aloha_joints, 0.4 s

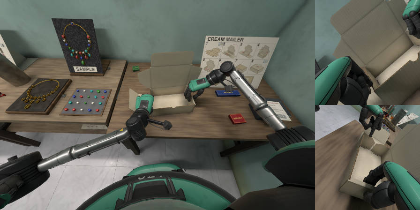R joints 30 44 -20 88 87 -85 -66, 469 -246 56, -5 8 -100, 16 98 7, 3, tips 8 37 123, 23 54 124, 5 56 125, -10 42 57, -22 41 52. L joints 35 33 -72 123 -23 -71 72, 439 -18 79, 46 -12 -88, -86 18 -48, 0, tips 21 -44 80, 17 -49 125, 6 -43 74, -10 -40 66, -22 -39 60. Torso joints 261. Base. Head -7 49. Camera 120 -9 524, 57 -8 -82, -12 -99 1
[0.603, 0.570, -1.255, 2.141, -0.400, -1.233, 1.254, 0.00, 0.021, -0.044, 0.080, 0.017, -0.049, 0.125, 0.006, -0.043, 0.074, -0.010, -0.040, 0.066, -0.022, -0.039, 0.060, 0.525, 0.774, -0.349, 1.537, 1.524, -1.480, -1.149, 0.03, 0.008, 0.037, 0.123, 0.023, 0.054, 0.124, 0.005, 0.056, 0.125, -0.010, 0.042, 0.057, -0.022, 0.041, 0.052, 0.261, 0.000, 0.000, 0.000, -0.117, 0.850]

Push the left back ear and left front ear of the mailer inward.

[0.633, 0.583, -1.238, 2.193, -0.337, -1.269, 1.217, 0.00, 0.021, -0.044, 0.081, 0.018, -0.044, 0.123, 0.006, -0.043, 0.074, -0.010, -0.040, 0.067, -0.023, -0.039, 0.061, 0.525, 0.775, -0.348, 1.540, 1.524, -1.479, -1.147, 0.00, 0.016, 0.074, 0.103, 0.020, 0.040, 0.117, 0.005, 0.034, 0.111, -0.010, 0.043, 0.056, -0.022, 0.042, 0.051, 0.261, 0.000, 0.000, 0.000, -0.118, 0.849]
